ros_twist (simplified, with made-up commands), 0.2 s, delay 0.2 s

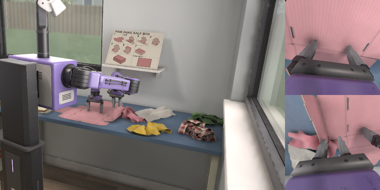R 555 -152 86, 7 0 -100, -15 99 -1, 36. L 540 32 15, 0 0 -100, -19 98 0, 94. Base. Camera -895 -1071 629, 87 43 -25, 46 -89 7

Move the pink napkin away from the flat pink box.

right_twist: {linear: {x: 0.002, y: -0.015, z: -0.068}, angular: {x: 0.01, y: 0.00, z: 0.00}}
right_gripper: {position: 0.091}
left_twist: {linear: {x: 0.000, y: 0.000, z: 0.000}, angular: {x: 0.00, y: 0.00, z: 0.00}}
left_gripper: {position: 0.094}
cmd_vel: {linear: {x: 0.000, y: 0.000}, angular: {z: 0.00}}
